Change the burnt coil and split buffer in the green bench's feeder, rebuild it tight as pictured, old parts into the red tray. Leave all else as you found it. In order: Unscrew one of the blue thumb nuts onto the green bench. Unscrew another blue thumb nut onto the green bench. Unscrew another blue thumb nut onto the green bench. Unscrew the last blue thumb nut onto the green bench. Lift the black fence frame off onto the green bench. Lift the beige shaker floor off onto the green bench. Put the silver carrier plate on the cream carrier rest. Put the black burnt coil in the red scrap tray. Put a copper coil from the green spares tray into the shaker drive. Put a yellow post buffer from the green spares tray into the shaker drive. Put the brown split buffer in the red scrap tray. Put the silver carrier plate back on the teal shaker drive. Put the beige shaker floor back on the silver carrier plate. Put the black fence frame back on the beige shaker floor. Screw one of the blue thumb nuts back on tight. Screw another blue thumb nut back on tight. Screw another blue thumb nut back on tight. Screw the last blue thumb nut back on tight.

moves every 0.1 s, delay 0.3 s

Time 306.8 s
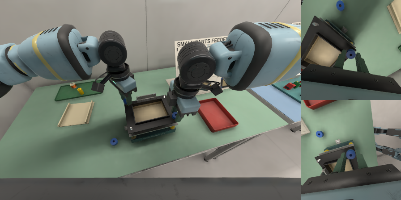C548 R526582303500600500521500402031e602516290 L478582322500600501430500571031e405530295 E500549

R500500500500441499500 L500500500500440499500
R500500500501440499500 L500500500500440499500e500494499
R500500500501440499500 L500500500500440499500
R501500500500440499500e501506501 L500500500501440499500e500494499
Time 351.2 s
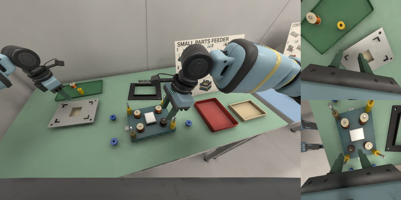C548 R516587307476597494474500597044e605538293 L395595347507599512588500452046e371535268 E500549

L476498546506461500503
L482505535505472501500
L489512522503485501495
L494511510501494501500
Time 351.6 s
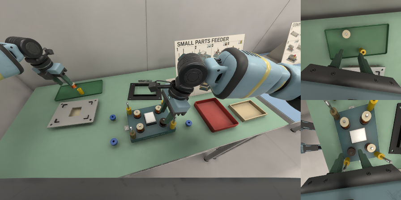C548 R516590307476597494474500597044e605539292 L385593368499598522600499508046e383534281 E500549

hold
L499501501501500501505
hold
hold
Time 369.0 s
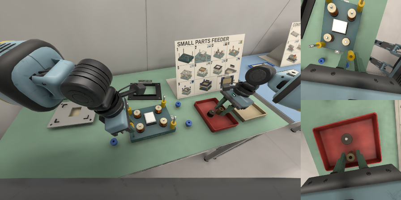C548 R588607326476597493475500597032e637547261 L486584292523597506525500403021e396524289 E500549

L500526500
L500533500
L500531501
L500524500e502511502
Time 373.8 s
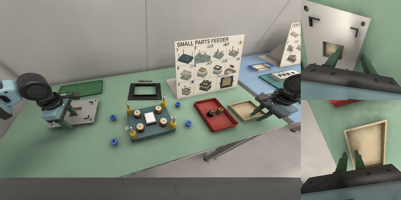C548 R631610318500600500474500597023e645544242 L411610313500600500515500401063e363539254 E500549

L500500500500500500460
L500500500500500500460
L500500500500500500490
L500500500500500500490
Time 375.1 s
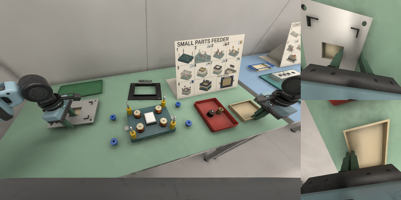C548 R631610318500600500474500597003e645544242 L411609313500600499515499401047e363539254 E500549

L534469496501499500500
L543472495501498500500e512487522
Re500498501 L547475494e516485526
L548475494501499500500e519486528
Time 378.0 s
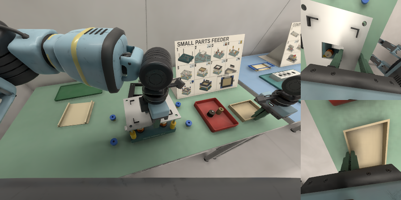C548 R631610318500600500474500597003e645544242 L506584300500600500526500403047e429520300 E500549

L500504500
L500504500
L500504500
L500504500
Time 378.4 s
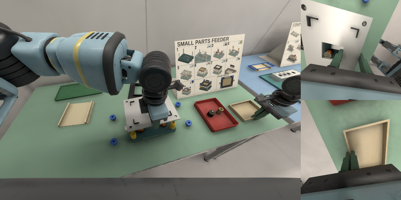C548 R631610318500600500474500597003e645544242 L506587300500600500526500403047e429521300 E500549

L500504501
L500504501
L500503500
L500498500
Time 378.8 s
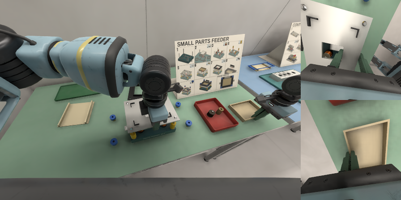C548 R631610318500600500474500597003e645544242 L506589300500600500526500403047e429523300 E500549

hold
hold
hold
hold
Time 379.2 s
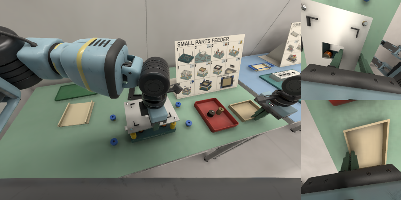C548 R631610318500600500474500597003e645544242 L506589300500600500526500403047e429523300 E500549

hold
hold
L499497500501501500500
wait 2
L499500500
hold
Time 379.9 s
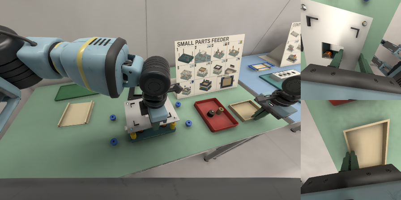C548 R631610318500600500474500597003e645544242 L506589300500600500525500403047e429523300 E500549

L500499499
L501499499
L501499500
hold
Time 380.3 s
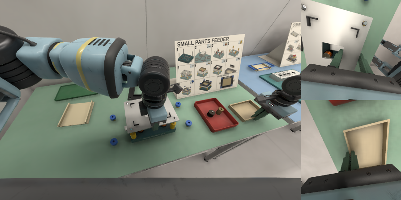C548 R631610318500600500474500597003e645544242 L506589300500600500525500403047e429523300 E500549

L500499501
L500501501
L500502500
hold
hold
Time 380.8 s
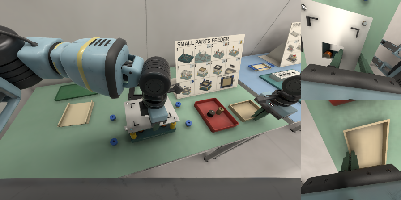C548 R631610318500600500474500597003e645544242 L506589300500600500525500403047e429523301 E500549

L500500500
L500508500
L500516500
L499517500
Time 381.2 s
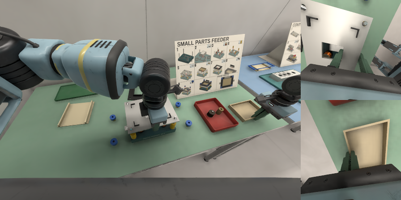C548 R631610318500600500474500597003e645544242 L506590300500600500525500403047e429524301 E500549

L499515500500501500514
L500508500500500500511
hold
L500500500501500500500
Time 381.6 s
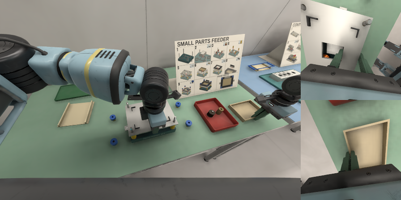C548 R631610318500600500474500597003e645544242 L506597300500600500524500403055e429528301 E500549

hold
hold
R500495500 L500483500
R498489500 L499468503500500500493e498480496
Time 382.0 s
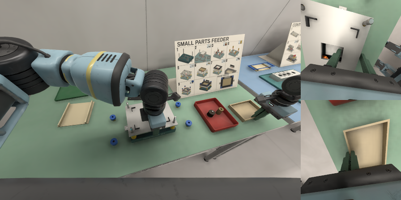C548 R631610318500600500474500597003e645544242 L506598300500600500524500403058e430528302 E500549

R490479499 L497468515500502500500
R480473497 L494480529500504500486
R466474496 L492492543499506500500
R455477495 L490500552500507501490
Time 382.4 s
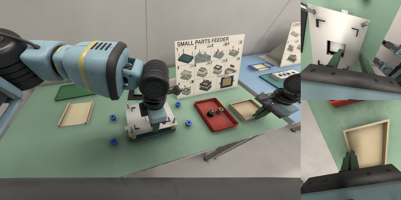C548 R629605318500600500474500597003e645543243 L505588303500600501523501403051e428523301 E500549

R450482494 L489504555500507501500
R449484493 L489504555500507500493e506506502
R448486493 L490507555501507500500
R447486493e490495524 L490510555501507500500
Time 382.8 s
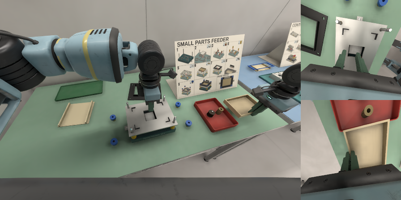C548 R612596316501600500474500597003e644542245 L502587323500600500514500401030e428526301 E500549

R447486493e490494524 L491517552501507500500
R448486494e486495528 L492523546501506500500
R448486494e483495531 L494526532501504500500
R448486493500501501500 L497524518
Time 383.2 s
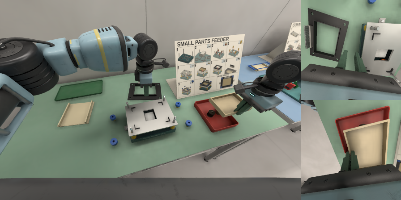C548 R589589312501600500474500597003e641540255 L498591346501600499504499400023e434531302 E500549

R448487492 L499517507501501501500
R448486493 L500506502
R447487493e469489535 L500501501501500500500
R447489493
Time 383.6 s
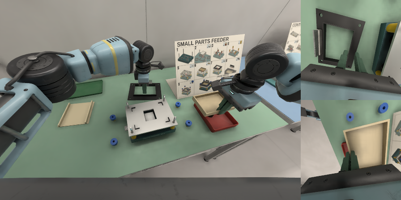C548 R567584309501600500475500597003e632538269 L496601356500600500500500400023e440537303 E500549

R447493493
R447497493
R446499493
R446500493
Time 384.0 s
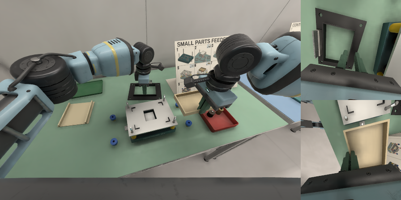C548 R545579306501600500475500597003e618534284 L496601356500600500500500400023e440537303 E500549

R446500493e452494523
R447501493e452494519
R452508493e456500515
R461518494e462508511
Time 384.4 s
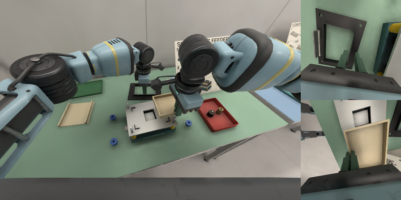C548 R521579303501600500475500597003e598533295 L496601356500600500500500400023e440537303 E500549

R477524497e479512506
R491523499
R499515500
R501507500
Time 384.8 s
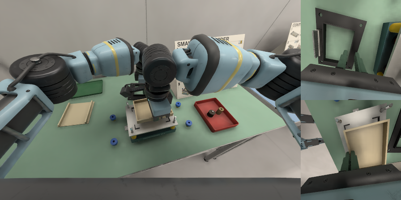C548 R505585301501600500475501597003e582535300 L496601356500600500500500400023e440537303 E500549

hold
hold
hold
R500500500
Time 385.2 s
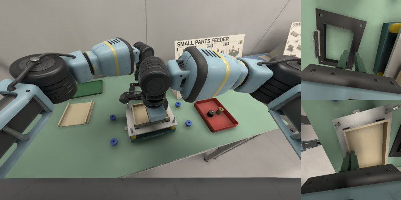C548 R505590301501600500475500597003e582537301 L496601356500600500500500400023e440537303 E500549

R500502500
R500503500
R500504500
R500504500
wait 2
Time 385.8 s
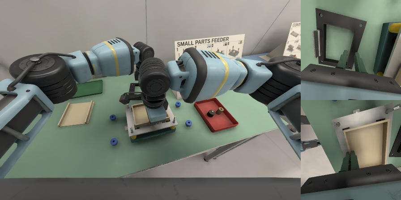C548 R505591301501600500475500597003e582538301 L496601356500600500500500400023e440537303 E500549

hold
R500502500 L499508500
R500504500500501500515 L499517500
R500503500500501500511 L499522500
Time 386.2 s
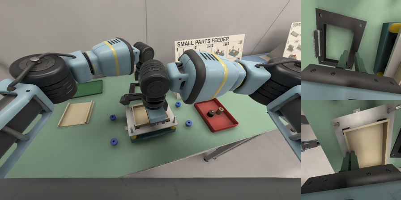C548 R504591301501600500475500597003e582538301 L496601356500600500500500400023e440537303 E500549

R500502500500500500500 L500519500
L500511500
L500504500
hold
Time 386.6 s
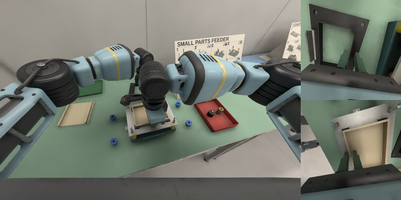C548 R504592301501600500476500597014e582539301 L496609356500600500500500400023e440542303 E500549

L500500500499500500478
hold
hold
hold
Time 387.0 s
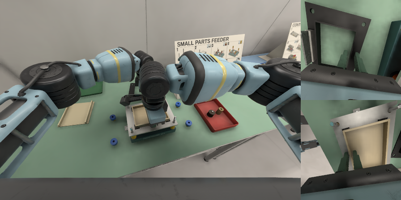C548 R504592301501600500475500597014e582539301 L496610356500600500500500400016e441542303 E500549

hold
hold
R500487500
R502474501500500500504
R511471504
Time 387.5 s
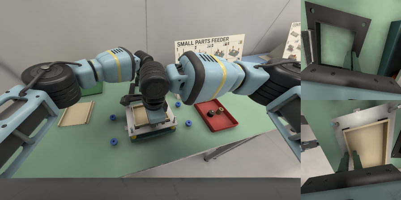C548 R504592301501600500475500597014e582539301 L496610356500600499500499400002e441542303 E500549

R524477509500500500506 L500499500
R537485514 L500495500
R546493518500500500507e542497486 L501488499
R549497519e543499483 L501475495501499500500
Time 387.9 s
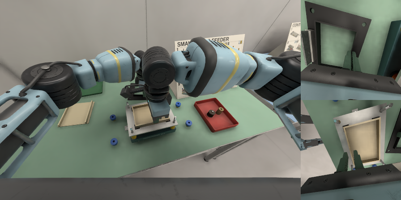C548 R510582303501600500475500597024e587534299 L496610356500600499500499400002e441543303 E500549

R550499519500500500507e541503481 L502464490
R550501519e539504479 L503454484500498500500e489471498
R550503519e536504478 L505453476499497500500e488470497
R550504519e533504478 L506455468500496500500e485471496
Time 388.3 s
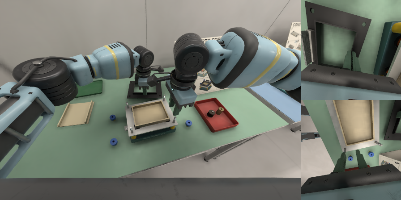C548 R530580311500600500475500597038e605534292 L496600354500600500501500400002e438537303 E500549

R548504518e528504479 L507462461500495500500e485475495
R539502515 L509473454500494500500e486480495
R529501511 L510483448499493500500e487484495
R516502506 L510492445499492500500e490488496
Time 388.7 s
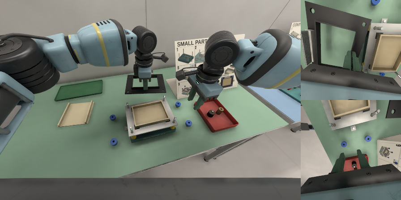C548 R551581319500600500475500597038e619536283 L498582341500600500506500400002e432525301 E500549

L511495445499492500500e492489496
L511497445500493499500e498490497
L510500448499493499500e501492498
L508508461499495500500
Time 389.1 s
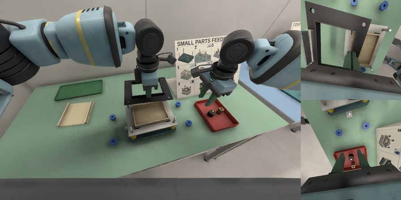C548 R559581322500600500475500597038e623536279 L502576318500600500518500402002e427518299 E500549

L505514477499497500500
L503512490
L501505497
hold
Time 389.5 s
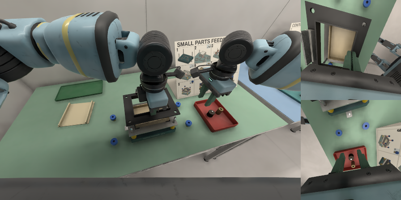C548 R559582322500600500475500597038e623536279 L505579302500600499525499403002e428518299 E500549

R500500500
L500500500
hold
L500500500501500500500
L500502500
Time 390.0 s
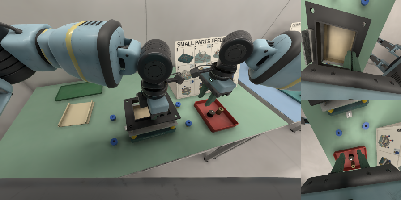C548 R559582322500600500475500597038e623536279 L506581301501600499525499403002e428519299 E500549

L499504500
L499506500
L500506500
L500505500
L500505500
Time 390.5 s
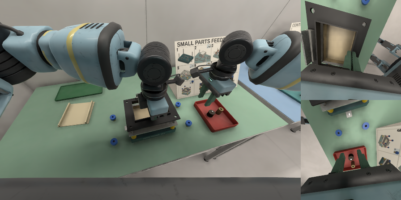C548 R559582322500600500475500597038e623536279 L505582301501600500525499403002e428519300 E500549

L500505500
L500506500
L500504500
hold
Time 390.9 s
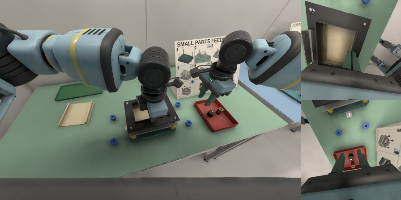C548 R559582322500600500475500597038e623536279 L505585301501600499525499403002e428521300 E500549

hold
L500502500
L500504500500500500515
L500503500500500500511
hold
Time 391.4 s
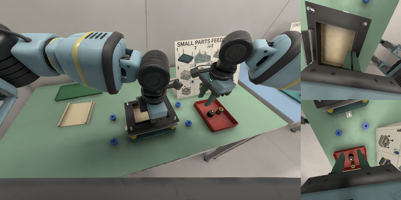C548 R559582322500600500475500597038e623536279 L505586301501600500525499403002e428522300 E500549

hold
hold
hold
R492505506500497500500 L500489500
